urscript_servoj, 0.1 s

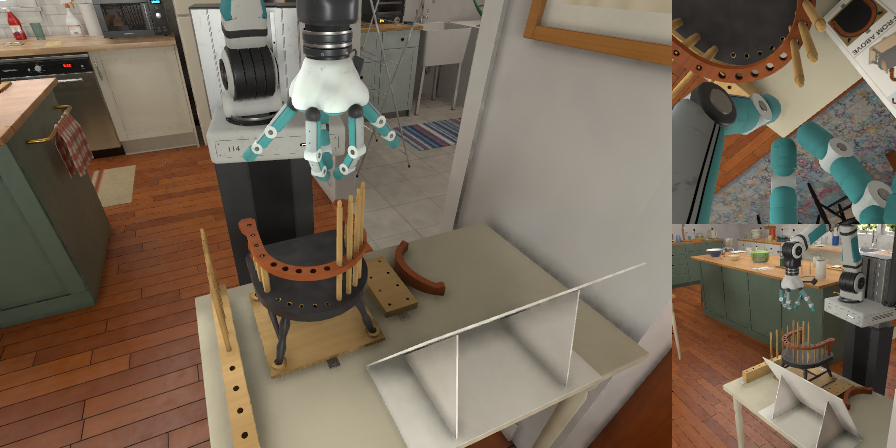R joints -16 8 106 0 66 12, 517 129 424, 1 0 -100, 100 7 1, 19, tips 0 -17 146, 111 -36 131, 10 14 146, -11 14 146, -112 -36 130. Torso joints 712. Base. Camera 996 66 662, -81 12 -58, 15 99 0
servoj([-0.2722, 0.1334, 1.8508, 0.0012, 1.1501, 0.2064])
rq_move(224)
set_thumb([0.000, -0.017, 0.146])
set_index([0.111, -0.036, 0.131])
set_middle([0.010, 0.014, 0.146])
set_ring([-0.011, 0.014, 0.146])
set_little([-0.112, -0.036, 0.130])
set_torso([0.712])
set_base([0.000, 0.000, 0.0000])

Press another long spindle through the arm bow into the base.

servoj([-0.2011, 0.1044, 1.8987, 0.0012, 1.1412, 0.2661])
set_index([0.113, -0.036, 0.129])
set_ring([-0.010, 0.014, 0.146])
set_little([-0.113, -0.037, 0.129])
set_base([0.000, 0.000, 0.0001])
